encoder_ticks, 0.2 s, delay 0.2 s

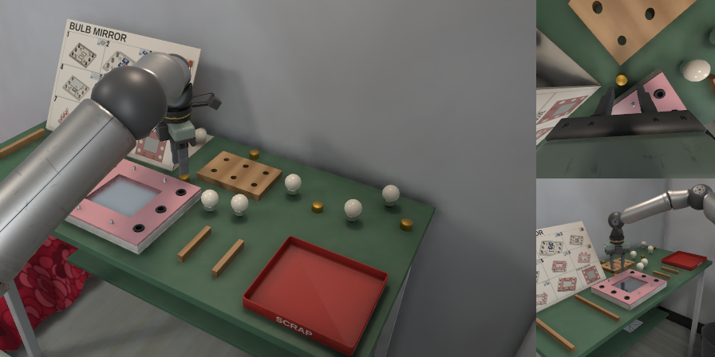R joints 20 57 52 75 -45 69 -111, 662 81 59, 0 0 -100, -57 -82 1, 41. Torso joints 414. Base. Camera -82 -535 702, 72 37 -58, 48 -88 3
2280,2701,2636,2900,1533,2833,781,41,414,0,0,2048

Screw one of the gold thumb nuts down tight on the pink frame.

2276,2726,2653,2871,1512,2845,642,41,414,0,0,2048
